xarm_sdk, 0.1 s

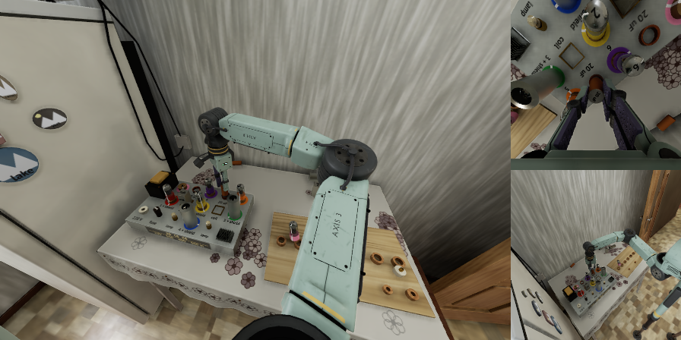R 644 305 126, 0 0 -100, 62 79 0, 23. Base. Head 20 38. Camera 237 30 566, 74 27 -62, 34 -94 0
arm.set_servo_cartesian([643.8, 305.1, 125.9, -179.8, 0.0, 142.0])
arm.set_gripper_position(162)
base.move(0.0, 0.0, 0.0)
head.move(20.1, 38.0)

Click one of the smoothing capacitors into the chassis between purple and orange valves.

arm.set_servo_cartesian([645.6, 304.7, 120.6, -179.8, 0.0, 142.0])
arm.set_gripper_position(90)
base.move(-0.1, 0.1, 0.0)
